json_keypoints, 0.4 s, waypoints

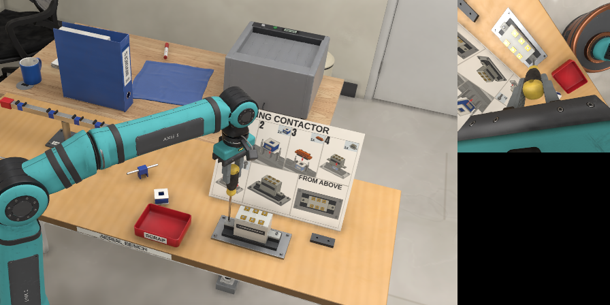R 546 -356 218, 0 0 -100, -92 39 0, 31. Camera -531 -771 1230, 72 29 -63, 41 -91 6
{"arm": {"points": [546.2, -355.8, 337.8, 569.1, -365.9, 217.7, 522.2, -346.1, 217.9]}}

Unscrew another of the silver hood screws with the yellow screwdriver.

{"arm": {"points": [545.5, -358.2, 338.7, 547.6, -378.7, 218.7, 543.8, -337.3, 218.7]}}
